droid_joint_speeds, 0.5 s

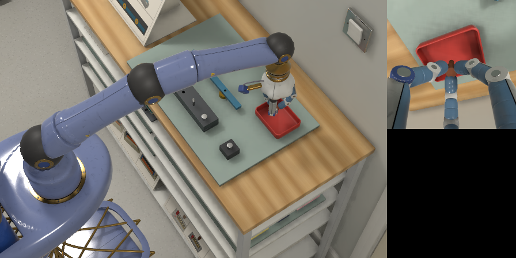R joints 28 51 13 47 -11 80 -54, 630 -247 948, 5 -3 -100, 82 57 2, 11, tips 0 -14 145, 11 6 145, -12 6 145. Torso joints 457. Base. Camera -114 -894 2412, 31 42 -85, 79 -62 -3

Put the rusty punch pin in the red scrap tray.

[0.01, 0.00, -0.01, 0.21, -0.01, -0.24, 0.02, 1.00, 0.000, -0.010, 0.006, 0.014, 0.008, 0.008, -0.010, 0.008, 0.008, 0.000, 0.000, 0.000, 0.000]
